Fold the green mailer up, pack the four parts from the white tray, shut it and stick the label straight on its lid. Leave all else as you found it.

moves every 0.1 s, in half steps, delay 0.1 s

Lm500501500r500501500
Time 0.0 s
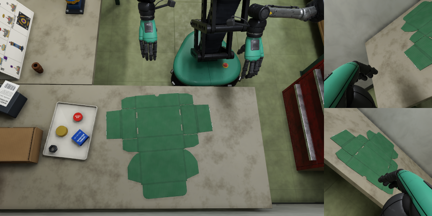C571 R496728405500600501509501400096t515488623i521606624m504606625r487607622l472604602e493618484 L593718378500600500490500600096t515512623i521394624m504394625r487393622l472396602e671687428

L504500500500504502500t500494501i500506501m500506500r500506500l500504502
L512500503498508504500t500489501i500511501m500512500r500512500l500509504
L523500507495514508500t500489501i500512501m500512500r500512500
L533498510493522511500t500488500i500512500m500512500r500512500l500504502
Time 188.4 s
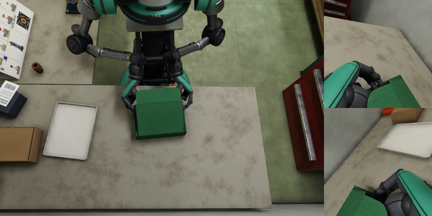C571 R480750336546550427411525462000t517537624i523552626m506551625r490543556l478542551e408742417 L528750341469551420405474520026t516472623i524431625m506430625r490460563l479461558e574751440

Rt499517494i498488495 L502494538499502494500i500501500m500504500
L503490543495504487500t500502501m500502500r500499497l500499498
L508490537492506479500t500506501i500499500m500498500r500501503l500500502
L513488530489506473500m500497500e537486510
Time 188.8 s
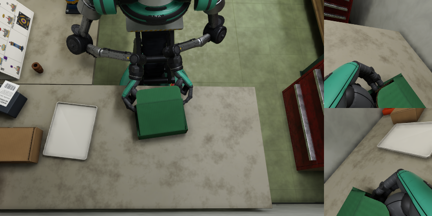C571 R481750336546551427411526462000t516537624i525552626m506551625r490543556l478542551e408742417 L528749348471551419405479521024t515471623i524432625m506433625r490460560l479461555e577751444

L516488524487508468500l500500502e542482505
L516488520488508466500r500500502l500500502
L516488520488508466500
L514488520488510466500r500499502l500500502
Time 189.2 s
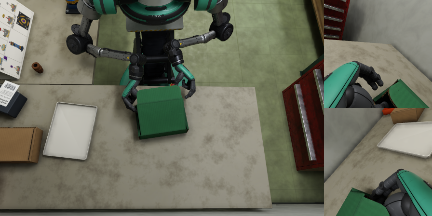C571 R481751337546551427411526461000t516537624i525551626m506551625r490543556l478542551e408742417 L531746354477550416404502527031t515476624i524431625m506430625r490461564l479461557e585748446

L510488519486510466500l500500502
L502486516486508466500
L495484513486508466500
L489484513488508464500e515490490
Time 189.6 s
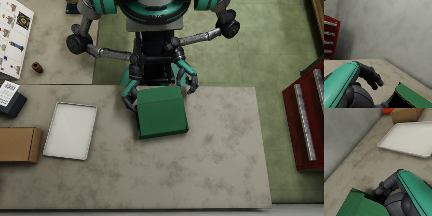C571 R481751337546551427411526461000t516537624i525551626m506551625r490543556l478542551e408742417 L534743358484546413410529532031t515477624i524431625m506430625r490460566l478461560e592744447

L487484513488508464500e513492487
L485484510486510466500
L483486510486510466500
L485484510488508466500
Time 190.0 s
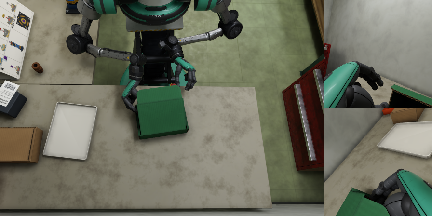C571 R481751337546551427411526461000t516537624i525551626m506551625r490543556l478542551e408742417 L531740360489540409423554533031t515477624i524431625m506430625r490460566l478461560e594742446

L485484510488508466500
L485484512486510466500
Rt498517494i496488495m500496499 L485484512486510466500
L485484510488510466500
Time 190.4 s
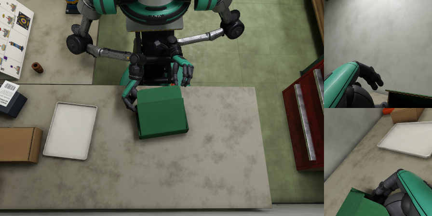C571 R481751337546551428411526461000t516537624i525551626m506551625r490543556l478542551e408742417 L528736363493534406441574531031t515477624i524431625m506430625r490460566l478461560e596741445

L481486508488510466500
L474490503488510466500
L464494496486508466500e498498478
L457496491486508466500e491504473
